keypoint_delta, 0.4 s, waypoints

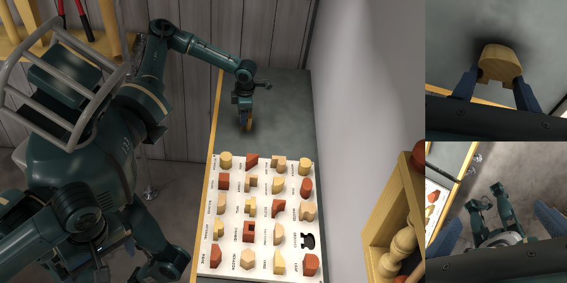R -204 756 361, 0 100 0, -77 0 -63, 110. L 115 1074 1096, 0 100 0, 4 0 -100, 50. Base. Camera 1124, 0 74 67, 100 -1 0

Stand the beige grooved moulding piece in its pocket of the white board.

R500500500 L507455481498500512501500486 B500500500
